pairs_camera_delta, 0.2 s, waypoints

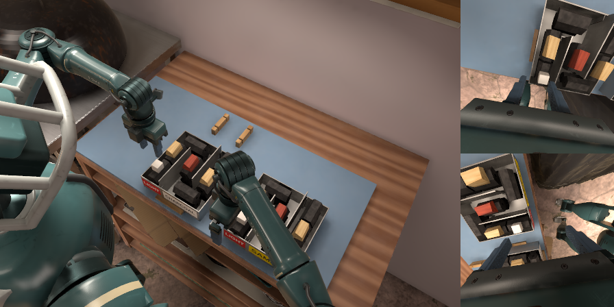R 4 155 821, -2 59 80, -55 66 -51, 110. L -221 -15 983, -1 59 80, 83 45 -32, 44. Base. Camera 944, 1 -60 -80

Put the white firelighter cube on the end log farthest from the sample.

R: position x=+0 y=+0 z=+0 rotation rx=+0.0 ry=+0.1 rz=+0.0 | L: position x=-20 y=-38 z=+6 rotation rx=+0.0 ry=-0.4 rz=+0.2 grip=+40 | base forward=+0 left=+0 turn_left=+0.0
